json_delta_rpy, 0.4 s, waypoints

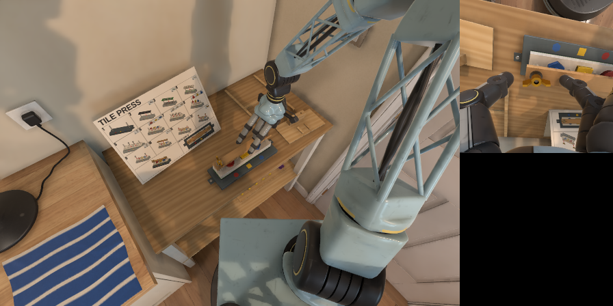R 557 71 924, -3 3 -100, -71 71 5, 78, tips 0 -51 176, 30 124 157, 0 50 179, -30 125 157. Base. Head 1 59. Camera 9 204 1646, 52 1 -85, 2 -100 0

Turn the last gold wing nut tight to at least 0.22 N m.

{"arm": {"position": {"x": -12.5, "y": -3.5, "z": 9.1}, "rotation": {"roll": -0.6, "pitch": -0.3, "yaw": 0.1}, "grip": 0.50, "thumb": {"thumb_x": 0.0, "thumb_y": 0.0, "thumb_z": 0.1}, "middle": {"middle_x": 0.0, "middle_y": -1.0, "middle_z": -1.0}, "ring": {"ring_x": 0.0, "ring_y": 0.1, "ring_z": -0.1}}, "base": {"forward": 0.4, "left": 0.0, "turn_left": -0.1}, "head": {"pan": 0.0, "tilt": 0.1}}
